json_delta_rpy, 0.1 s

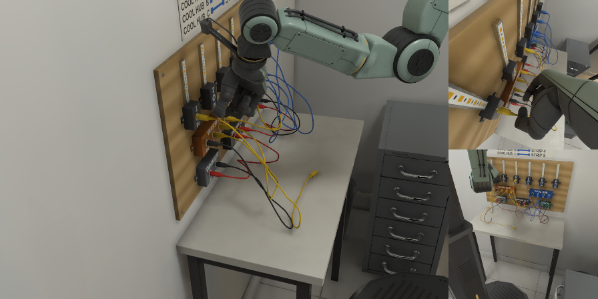R 440 404 282, 22 48 -85, 31 -86 -41, 6, tips 22 39 128, 24 75 130, 8 52 82, -13 51 73. Base. Camera -223 1051 780, 61 -59 -53, -72 -69 -6

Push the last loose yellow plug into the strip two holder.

{"arm": {"position": {"x": -7.0, "y": -17.0, "z": -14.1}, "rotation": {"roll": -1.6, "pitch": -0.6, "yaw": -0.1}, "grip": 0.06, "middle": {"middle_x": 0.0, "middle_y": -0.8, "middle_z": 2.4}, "ring": {"ring_x": 0.0, "ring_y": -1.2, "ring_z": 1.3}}}
